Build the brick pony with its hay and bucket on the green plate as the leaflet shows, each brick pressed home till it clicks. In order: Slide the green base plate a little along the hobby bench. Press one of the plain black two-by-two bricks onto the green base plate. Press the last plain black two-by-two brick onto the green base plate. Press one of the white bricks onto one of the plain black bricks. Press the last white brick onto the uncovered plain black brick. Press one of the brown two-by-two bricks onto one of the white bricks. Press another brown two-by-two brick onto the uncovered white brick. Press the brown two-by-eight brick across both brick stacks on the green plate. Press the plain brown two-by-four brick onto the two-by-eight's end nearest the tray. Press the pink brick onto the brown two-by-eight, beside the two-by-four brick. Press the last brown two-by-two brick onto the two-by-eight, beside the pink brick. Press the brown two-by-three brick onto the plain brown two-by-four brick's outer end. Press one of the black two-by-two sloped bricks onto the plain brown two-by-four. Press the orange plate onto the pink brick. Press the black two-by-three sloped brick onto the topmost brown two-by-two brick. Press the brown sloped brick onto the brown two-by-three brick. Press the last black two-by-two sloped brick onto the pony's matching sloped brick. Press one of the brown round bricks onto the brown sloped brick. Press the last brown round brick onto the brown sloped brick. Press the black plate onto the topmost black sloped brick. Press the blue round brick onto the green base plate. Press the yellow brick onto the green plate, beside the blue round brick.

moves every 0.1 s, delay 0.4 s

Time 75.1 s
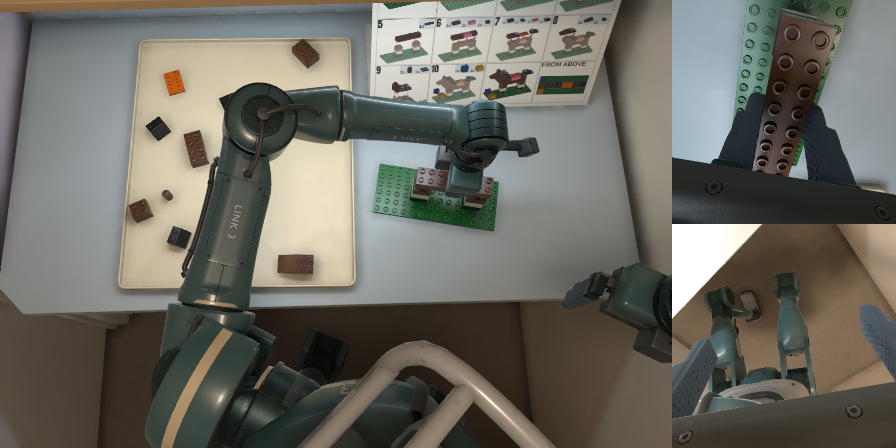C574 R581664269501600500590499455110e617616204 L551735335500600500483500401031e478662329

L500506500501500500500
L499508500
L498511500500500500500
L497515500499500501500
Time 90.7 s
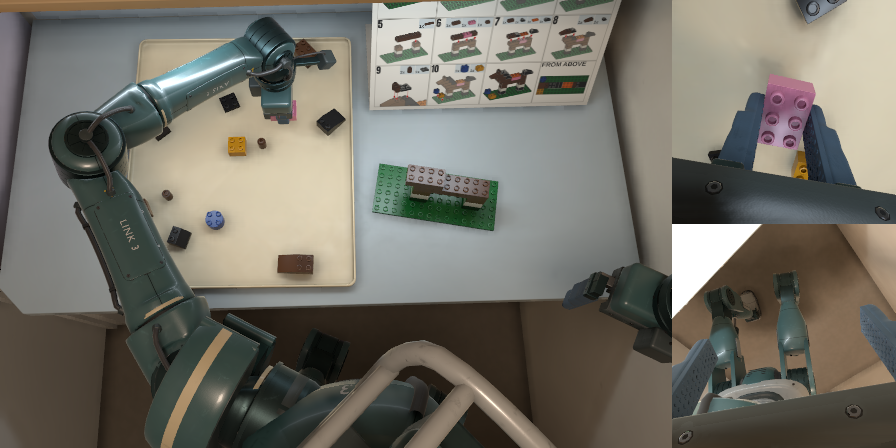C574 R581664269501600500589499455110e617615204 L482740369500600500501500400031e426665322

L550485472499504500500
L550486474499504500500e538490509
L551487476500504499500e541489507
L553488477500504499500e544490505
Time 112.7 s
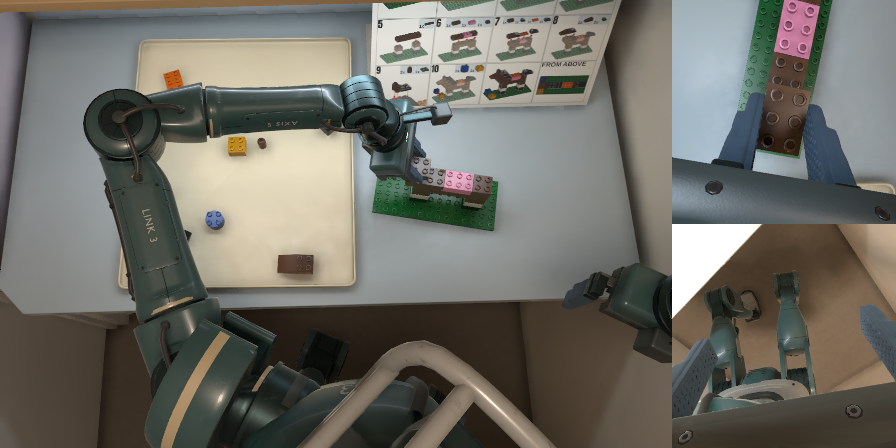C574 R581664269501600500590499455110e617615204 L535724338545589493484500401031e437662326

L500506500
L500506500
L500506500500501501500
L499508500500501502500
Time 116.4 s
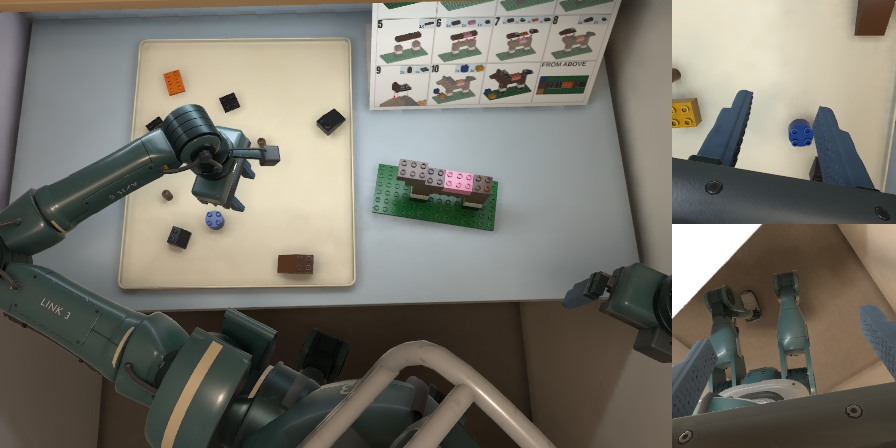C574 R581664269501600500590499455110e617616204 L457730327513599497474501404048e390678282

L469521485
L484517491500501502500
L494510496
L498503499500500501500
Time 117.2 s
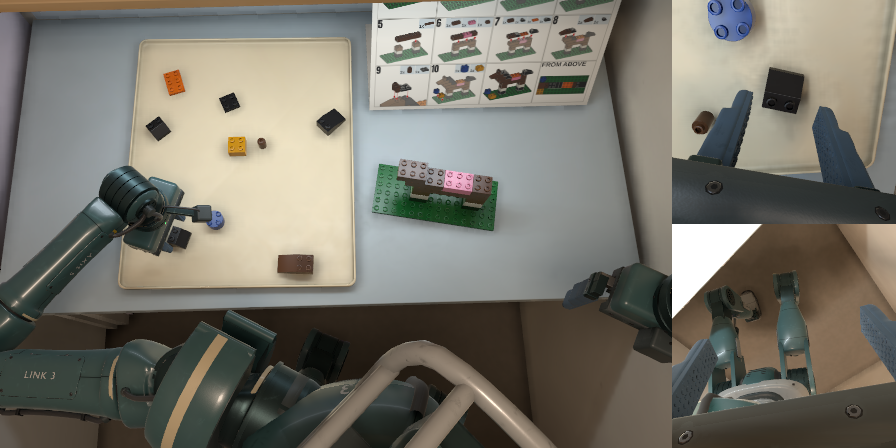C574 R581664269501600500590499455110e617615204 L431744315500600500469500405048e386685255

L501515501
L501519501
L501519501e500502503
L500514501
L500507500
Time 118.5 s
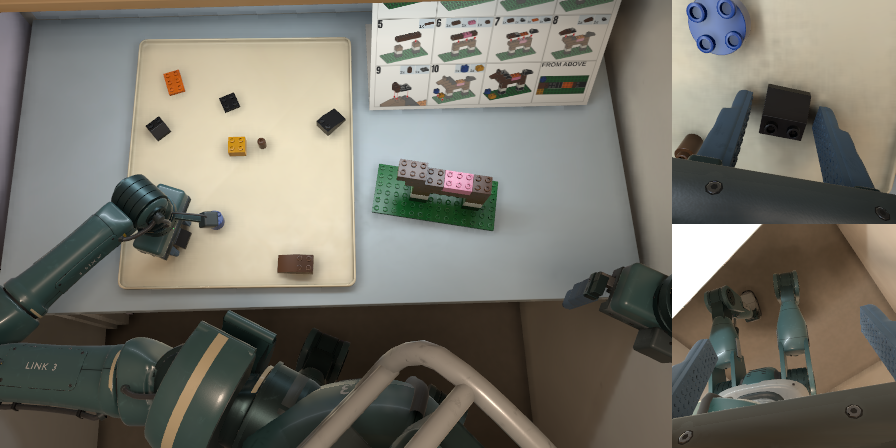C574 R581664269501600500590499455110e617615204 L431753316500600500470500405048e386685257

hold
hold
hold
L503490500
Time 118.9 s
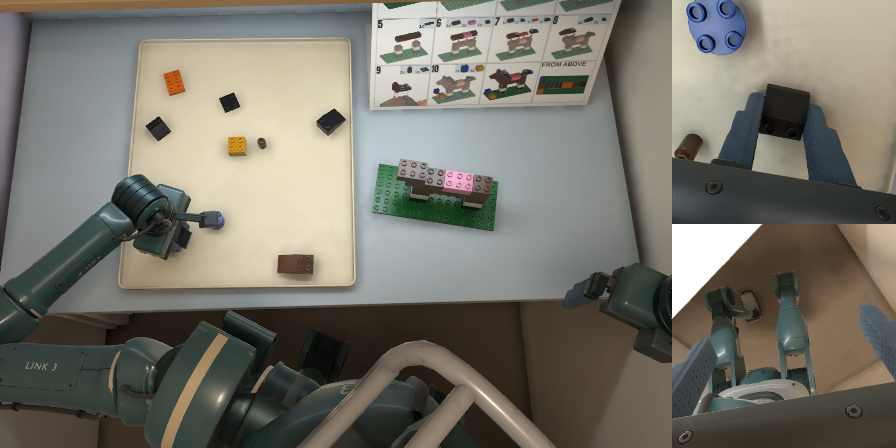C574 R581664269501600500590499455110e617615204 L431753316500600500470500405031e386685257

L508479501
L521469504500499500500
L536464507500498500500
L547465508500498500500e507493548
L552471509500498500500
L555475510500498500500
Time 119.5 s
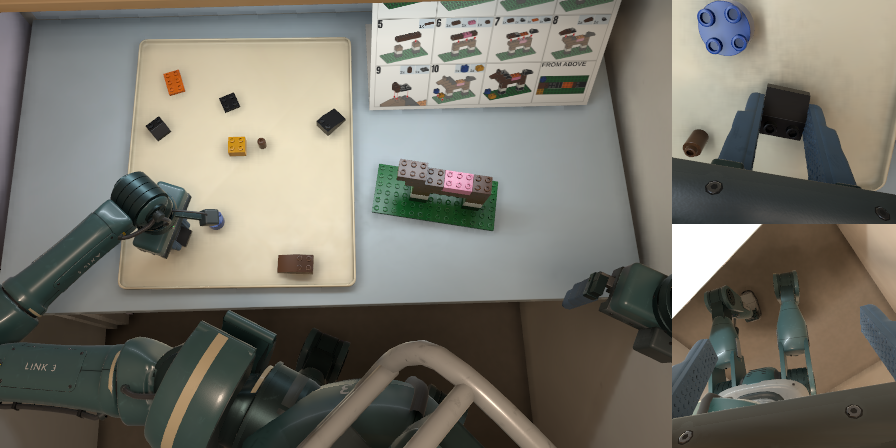C574 R581664269501600500590499455110e617615204 L434748316500600500470500405031e386684260

L557478510500498499500
L559480510500498499500
L559482510500498499500
L559484510500498499500
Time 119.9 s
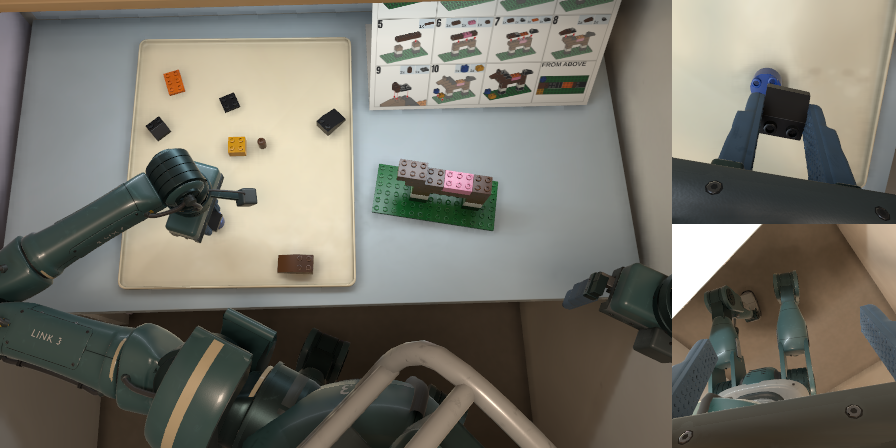C574 R581664269501600500590499455110e617615204 L451735320499600501473500404031e389680277

L559486510499498499500e551472543
L559488511500498499500
L559489511500497499500
L561490511
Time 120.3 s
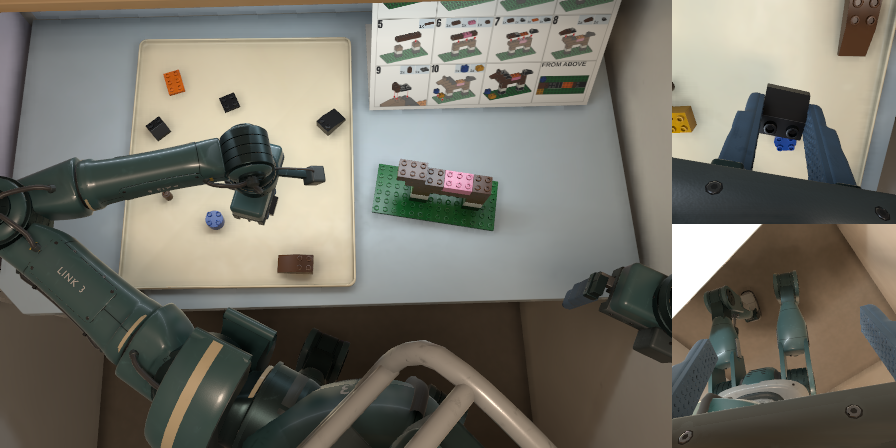C574 R581664269501600500590499455110e617615204 L479725325499600500476500403031e409665309

L560492511500498499500
L561494511500498499500
L560497511501498499500e558493510
L556501511501498499500e554495505
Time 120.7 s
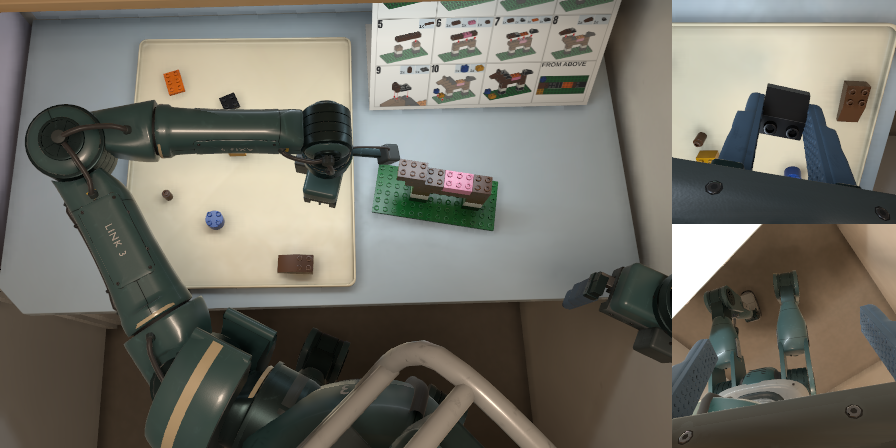C574 R581664269501600500590499455110e617615204 L501720329499600500479500402031e427657321

L549505510
L534509507500499499500
L518511505
L506507503
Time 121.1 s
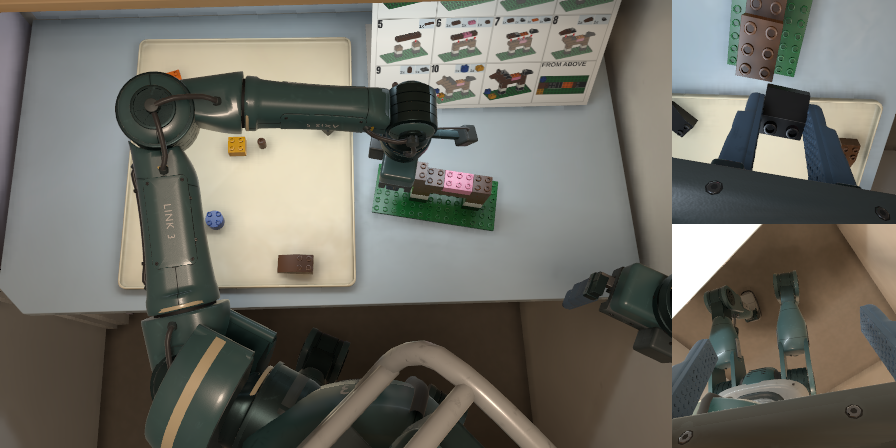C574 R581664269501600500590499455110e617615204 L528718333499600499482499402031e453653328

L501503502
hold
hold
hold
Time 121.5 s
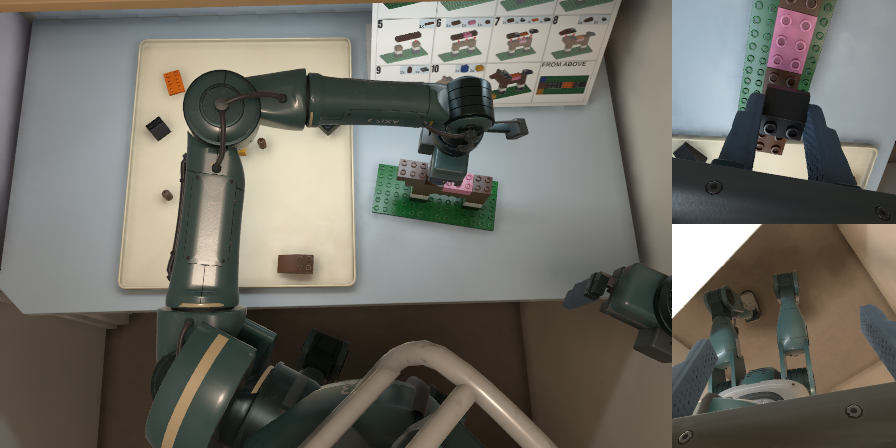C574 R581664269501600500590499455110e617615204 L543722336500600500484500401031e469655329

hold
L499507500
L499514501
L499514501500499500500
L499511501
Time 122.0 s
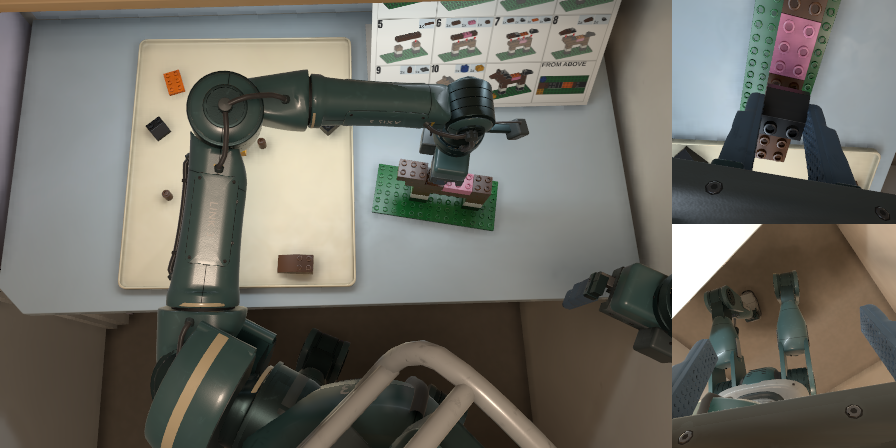C574 R581664269501600500590499455110e617615204 L543722337500600500484500401031e469655329

L499506500
L499504500
L500504500
L500505500
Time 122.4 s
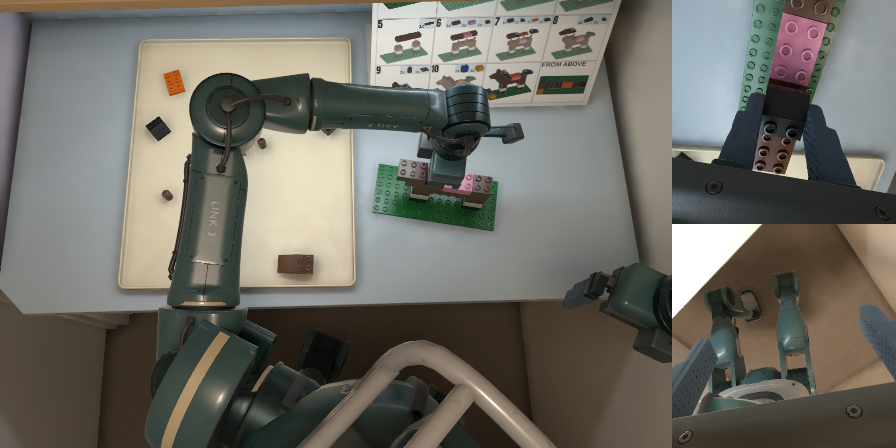C574 R581664269501600500590499455110e617615204 L543727337500600500485500401031e469657330

L499506500
L499508500500500501500
L498511500
L498512500
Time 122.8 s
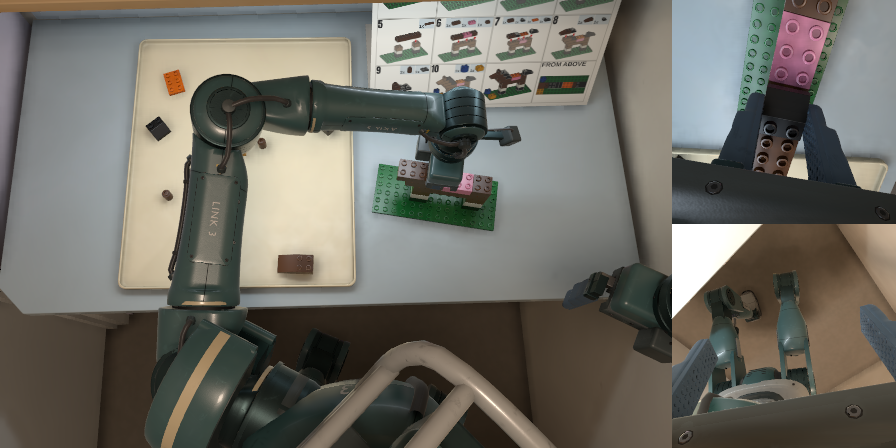C574 R581664269501600500590499455110e617615204 L543729337500600500485500401031e469658330

hold
L498510500
L499505500
L500501500
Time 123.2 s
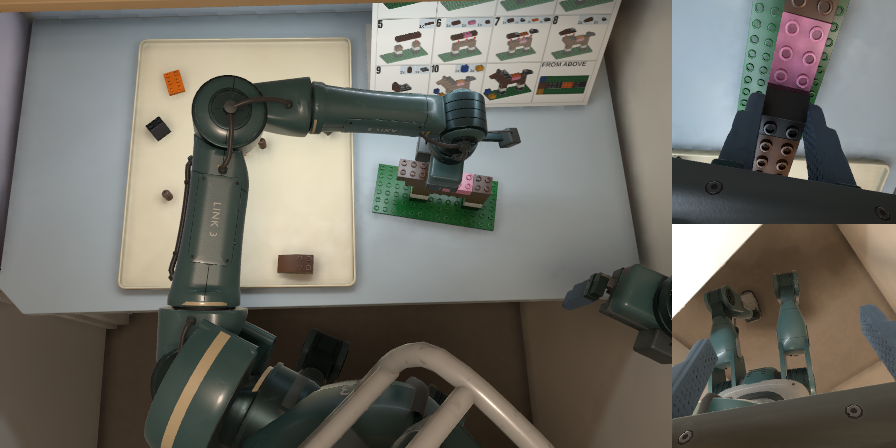C574 R581664269501600500590499455110e617615204 L543730337500600500484500401031e469659330

L500500500500500500500
hold
hold
L500500500500500500510
L500500500500500500508
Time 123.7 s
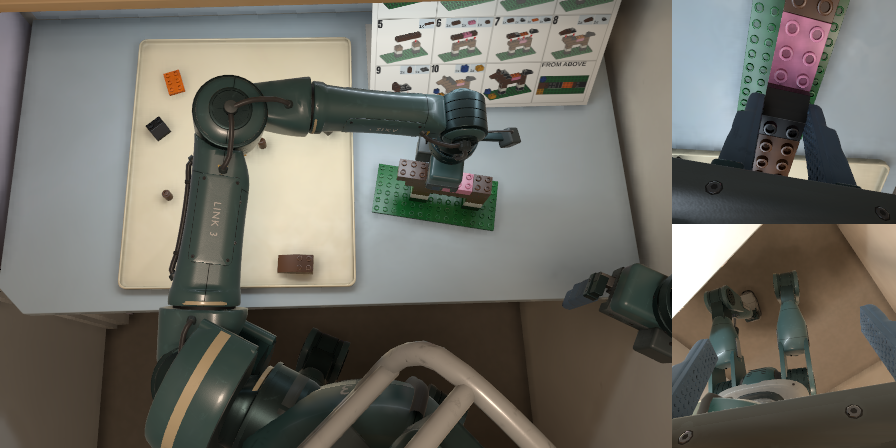C574 R581664269501600500590499455110e617616204 L543730337500600500484500401031e469659330

hold
hold
L499494500
L498485499
L485480493500502500500
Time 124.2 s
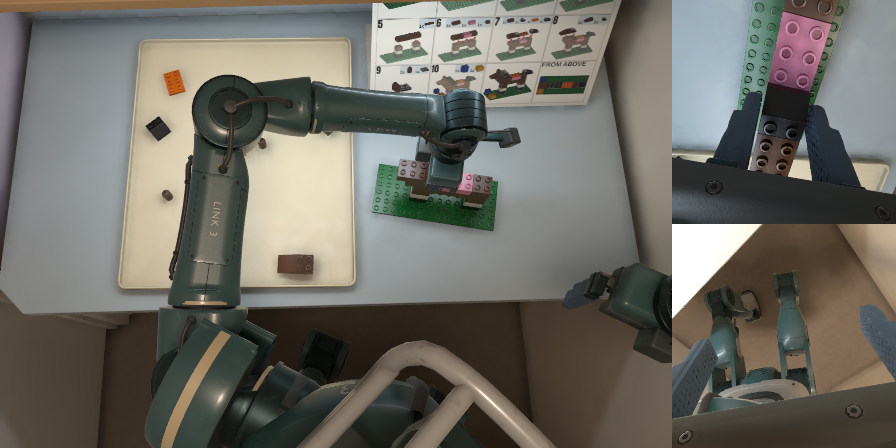C574 R581664269501600500590499455110e617615204 L543730337500600500484500401039e469659330

L462484485500505501500
L444489481501509502509
L438495482501512502500e443494492
L436499486501513503500
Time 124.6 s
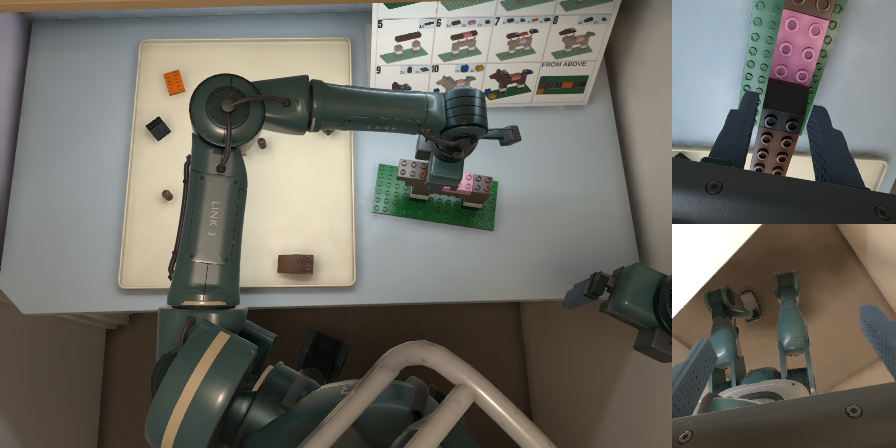C574 R581664269501600500590499455110e617615204 L542727337500600500484500401039e468658330

L434501490500514504500
L433503495500514504500
L432505501501514503500
L434506507501514503500
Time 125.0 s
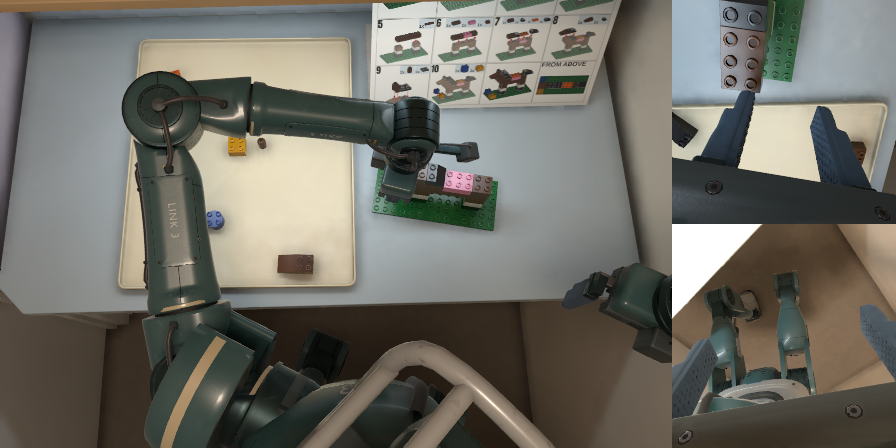C574 R581664269501600500590499455110e617615204 L518721329498600502470501405048e442654326

L435507512501514504500
L437508519502514504500
L438508525502515503500
L440509530502515503500
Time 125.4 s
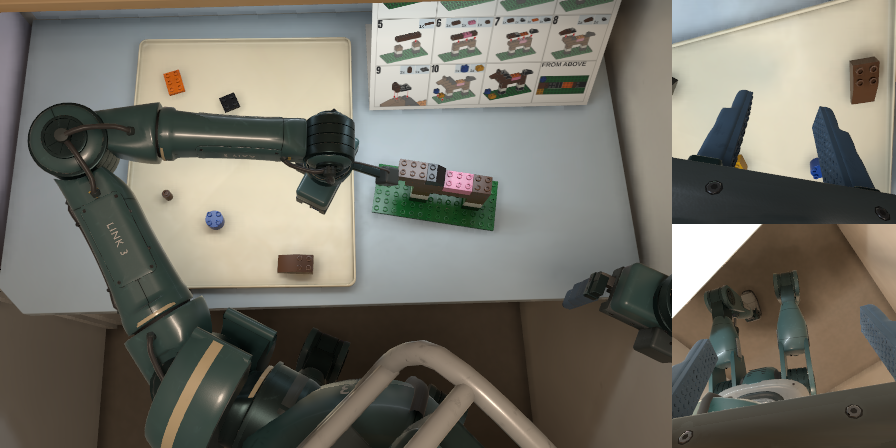C574 R581664269501600500590499455110e617616204 L490722327495600504451501413048e415661314

L444510535502514503500
L448511541502514504500
L453511546502514503500
L457512550502514503500
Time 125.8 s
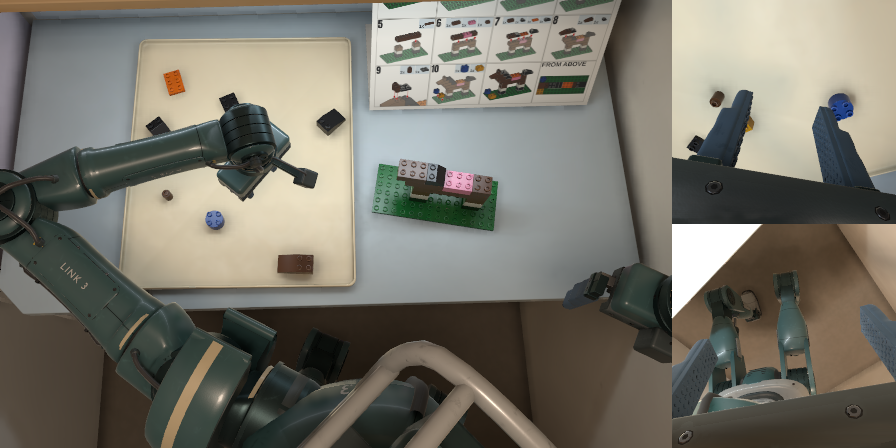C574 R581664269501600500590499455110e617615204 L463725336493599508433501426048e398671297

L461512553503514502500
L465513556503514502500
Re500500501 L469514558503514502500e516490524
L475515558503513502500
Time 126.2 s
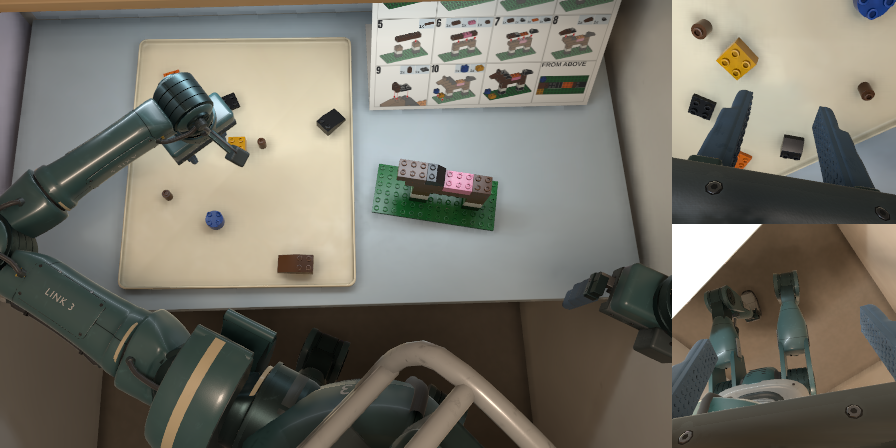C574 R581664269501600500590499455110e617615204 L444730351492599511421500439048e395674292

L479515556503511501500
L485517544502507501500
L492514528502503501500
L497509515
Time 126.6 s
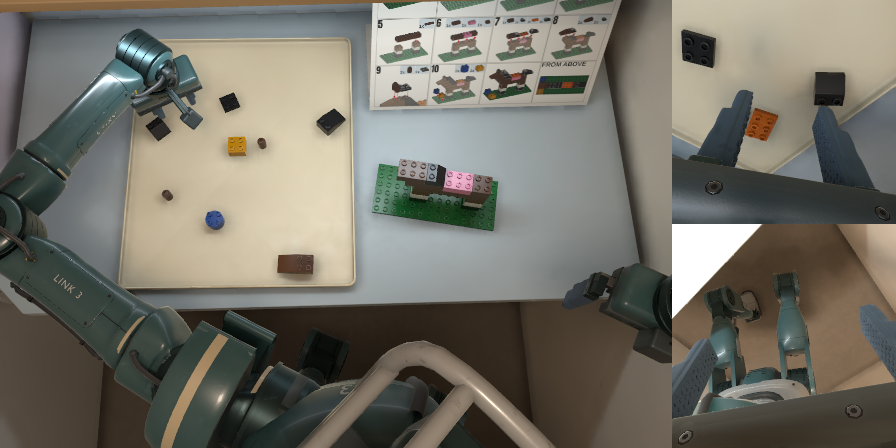C574 R581664269501600500590499455110e617615204 L427736377493598516409500459048e402670302

hold
L501501502
hold
hold
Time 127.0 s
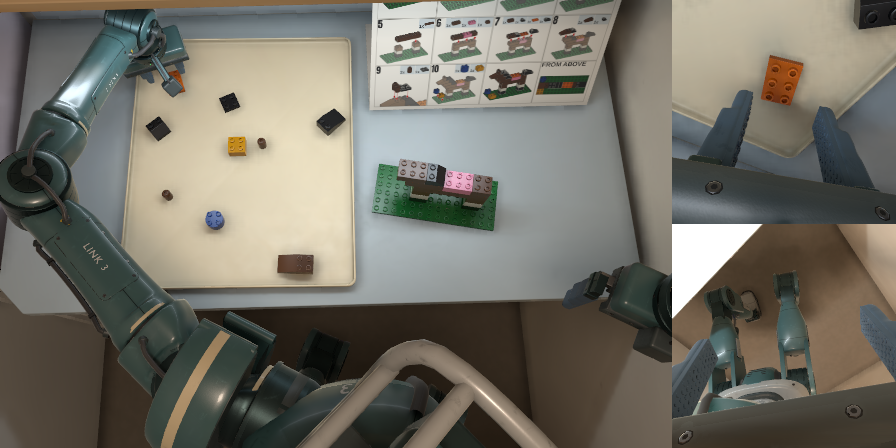C574 R581664269501600500590499455110e617615204 L422742392494598519406500467048e410670310

L500514501500501500500
L500526501
L501526501
L501519501
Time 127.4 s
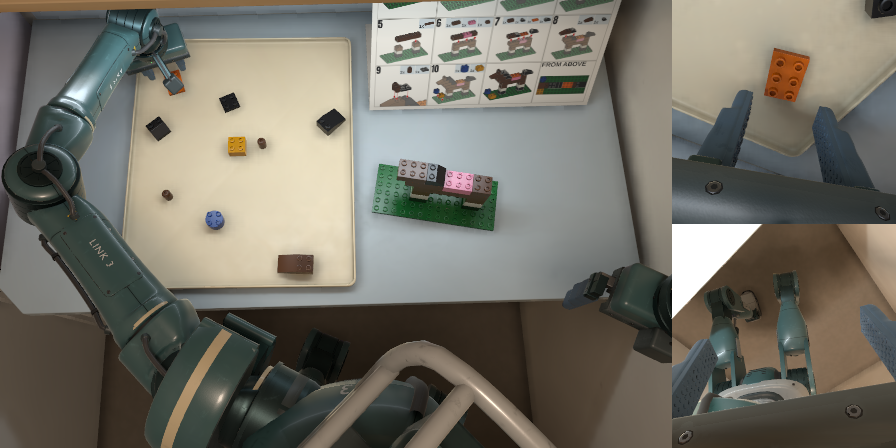C574 R581664269501600500590499455110e617616204 L422743394493598519406500467048e411670312

L500512500
L500507500
L500503500
hold
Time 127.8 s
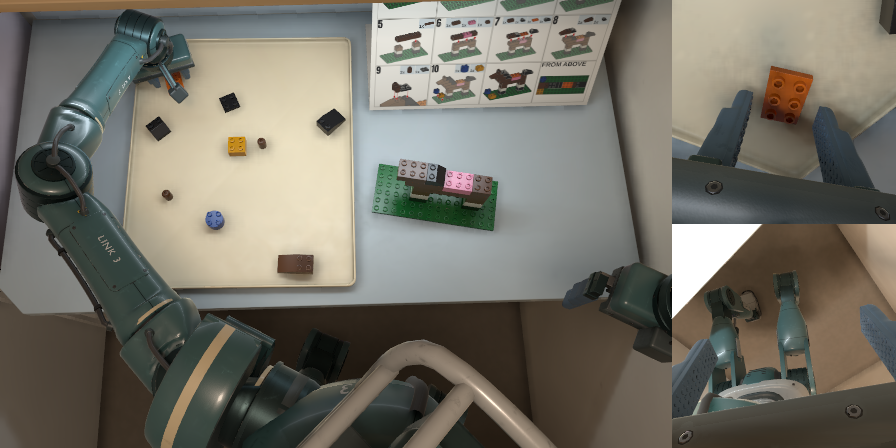C574 R581664269501600500590499455110e617616204 L422752394493598519405500468048e413673313

L500500500500500500472
hold
hold
hold
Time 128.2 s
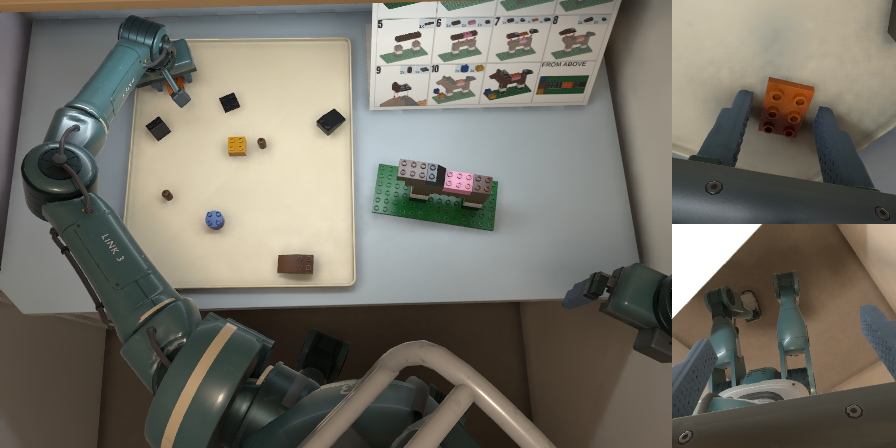C574 R581664269501600500590499455110e617615204 L422755394494598519405500468048e414674314

hold
hold
hold
hold
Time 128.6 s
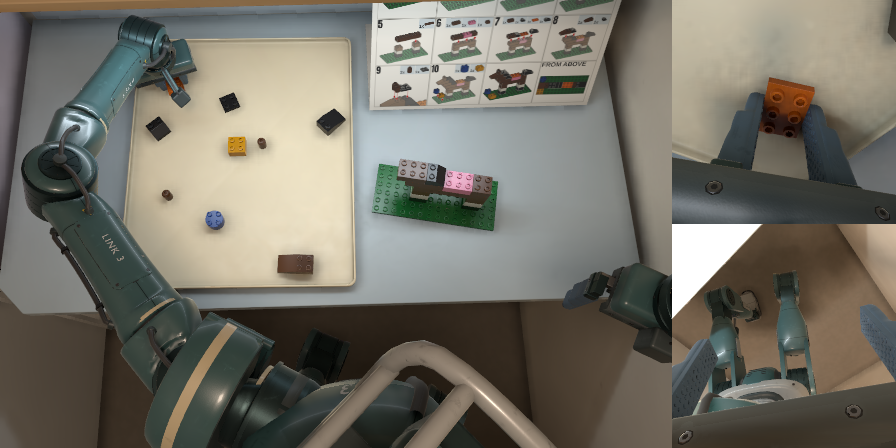C574 R581664269501600500590499455110e617615204 L422755394494598519405500468031e414674314

L503491496
L509482490500498500500
L520475479500495500500
L532473468500491500500
L540474463500488500500e486491485
L543477463499487499500e493492492
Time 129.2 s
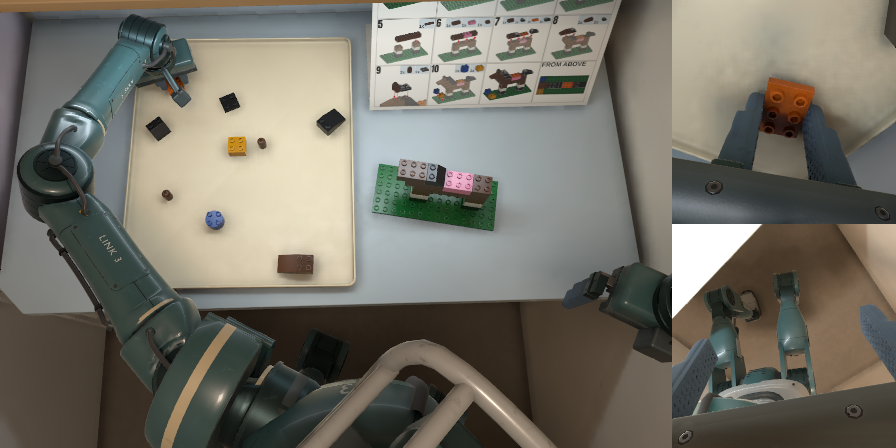C574 R581664269501600500590499455110e617615204 L424751392493598519406500467031e411672312

L546480463499486499500
L549482463499486500500
L551483465499486500500
L552484467499486500500
